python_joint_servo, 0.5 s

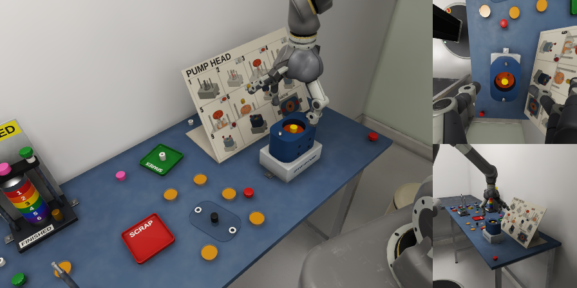R joints 23 22 16 113 -22 54 -34, 538 -74 207, 0 1 -100, 96 29 0, 100, tips 0 -63 176, 30 125 157, 0 61 178, -30 124 157. Torso joints 859. Base. Camera -13 329 703, 70 -23 -68, -37 -92 -7
arm.servo_j([0.394, 0.380, 0.275, 1.978, -0.377, 0.939, -0.595])
arm.gripper.move(0.100)
arm.move_thumb(0.000, -0.063, 0.176)
arm.move_index(0.030, 0.125, 0.157)
arm.move_middle(0.000, 0.061, 0.178)
arm.move_ring(-0.030, 0.124, 0.157)
torso.move(0.859)
base.move(0.000, 0.000, 0.000)

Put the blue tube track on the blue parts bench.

arm.servo_j([0.380, 0.511, 0.237, 1.992, -0.380, 0.764, -0.525])
arm.gripper.move(0.094)
arm.move_thumb(0.000, -0.057, 0.176)
arm.move_middle(0.000, 0.057, 0.178)
